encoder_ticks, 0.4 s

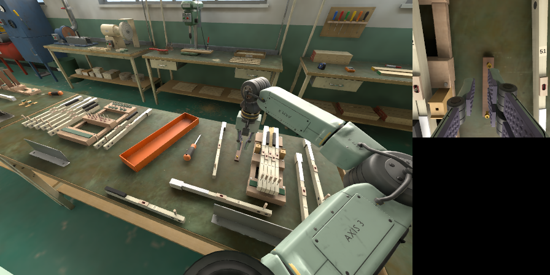R joints 46 101 -82 99 -78 96 -126, 731 41 89, 0 0 -100, 0 100 0, 16. Torso joints 601. Base. Camera 235 29 539, 71 26 -66, 34 -94 0
2573,3193,1113,3178,1160,3139,618,16,601,0,0,2048

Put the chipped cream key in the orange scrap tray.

2633,3211,1141,3098,1171,3181,488,16,601,0,0,2048
